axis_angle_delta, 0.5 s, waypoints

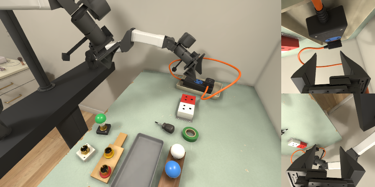R 344 40 253, 19 54 -82, -71 66 27, 75. L 764 305 96, 80 -28 -53, 39 91 12, 75. Camera 659 -426 466, -26 77 -59, 95 29 -3

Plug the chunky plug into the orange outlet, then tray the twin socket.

right position: 0.0 0.0 0.0
left position: -0.7 -2.5 0.6; rotation: -0.52 0.55 0.65 5.9
